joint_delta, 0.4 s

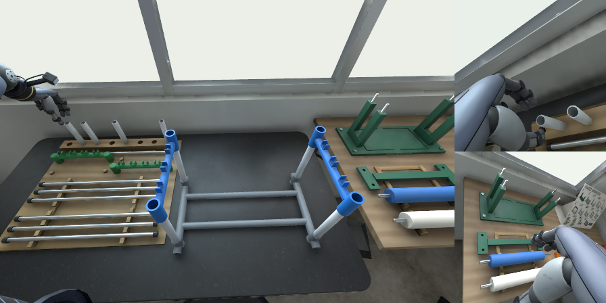R joints 98 97 -67 130 -103 95 -123, 381 -440 343, 0 0 -100, 88 -48 0, 96, tips 15 -12 123, 21 106 124, 4 106 125, -13 107 122, -28 104 102. L joints 86 64 -88 45 86 -54 5, 613 653 176, -6 0 -100, -92 -38 5, 38, tips 15 -20 124, 24 -73 125, 6 -73 125, -10 -40 66, -22 -39 60. Torso joints 641. Base. Head 6 49. Camera 128 8 610, 66 6 -75, 10 -100 0

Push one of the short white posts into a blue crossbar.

R500499500500500500500500 L490500497507491511515492t500495500i500504500m500505500r500500500l500500500 B500500500 E501500
